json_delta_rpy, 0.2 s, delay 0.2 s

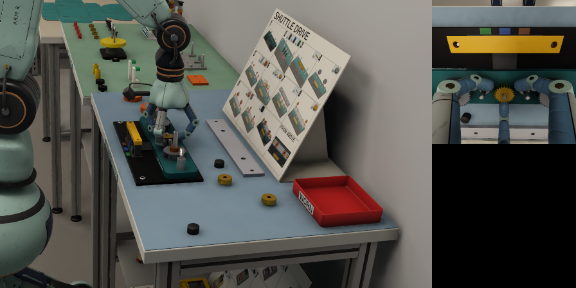R 297 -50 24, -1 -1 -100, 51 86 -2, 39, tips 0 -27 133, 24 14 132, -24 14 132. Base. Camera -41 -1401 639, 29 87 -40, 95 -29 8

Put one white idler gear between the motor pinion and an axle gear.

{"arm": {"position": {"x": 0.7, "y": 3.9, "z": 24.5}, "index": {"index_x": 0.3, "index_y": 0.0, "index_z": 0.9}}}
